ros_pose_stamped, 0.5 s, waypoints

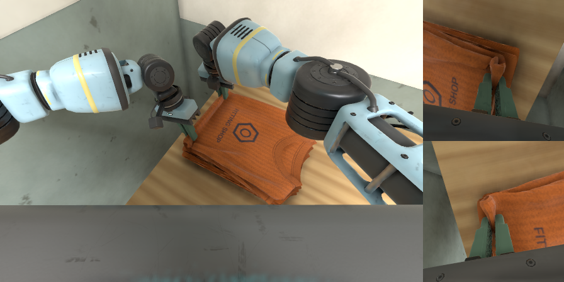R 639 -40 94, 13 -19 -97, -49 -87 11, 7. L 473 60 91, -18 -31 -93, 45 81 -36, 7. Base. Head 0 57. Camera 143 0 572, 54 0 -84, 0 -100 0
right_pose: {position: {x: 0.6391, y: -0.0402, z: 0.0943}, orientation: {x: 0.962, y: -0.245, z: 0.088, w: 0.077}}
right_gripper: {position: 0.0073}
left_pose: {position: {x: 0.4727, y: 0.0597, z: 0.0915}, orientation: {x: -0.247, y: -0.951, z: 0.177, w: 0.047}}
left_gripper: {position: 0.0071}
base: {forward: 0.0000, left: 0.0000, turn_left: 0.000}
head: {pan: -0.001, tilt: 0.999}

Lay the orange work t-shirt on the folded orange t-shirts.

right_pose: {position: {x: 0.6407, y: -0.0385, z: 0.0945}, orientation: {x: 0.963, y: -0.246, z: 0.088, w: 0.070}}
right_gripper: {position: 0.0234}
left_pose: {position: {x: 0.4738, y: 0.0623, z: 0.0918}, orientation: {x: -0.247, y: -0.951, z: 0.177, w: 0.047}}
left_gripper: {position: 0.0238}
base: {forward: -0.0001, left: -0.0001, turn_left: 0.000}
